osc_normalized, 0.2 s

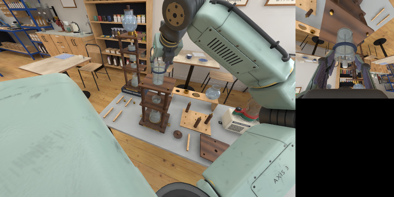R 546 349 436, 36 53 -77, -82 57 0, 55. Base. Head 48 42. Camera 212 62 615, 50 55 -67, 74 -67 0

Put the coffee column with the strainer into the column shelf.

[0.001, 0.001, -0.111, 0.000, 0.000, 0.000, 0.21, 0.000, 0.000, 0.000, 0.000, 0.000]
